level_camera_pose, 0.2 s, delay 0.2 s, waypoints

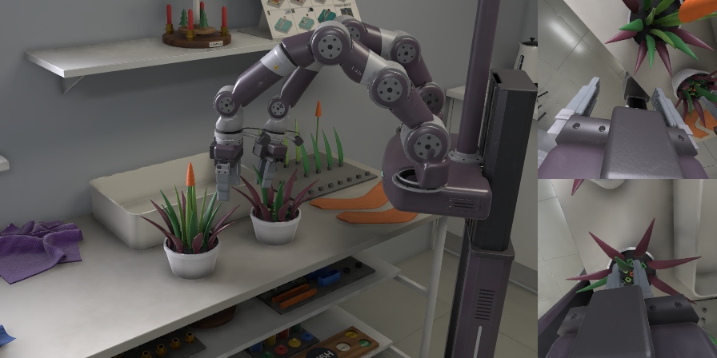R 1 724 1701, -18 97 -13, -62 -1 78, 22. L -84 638 1458, 0 100 0, 20 0 98, 94. Base. Camera 922, 1 39 92, 100 -2 0
R500681675482597487438499578022 L479660615500600500520500598094 B500500500

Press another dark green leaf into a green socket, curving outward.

R500682675482597487438499578000 B501500500
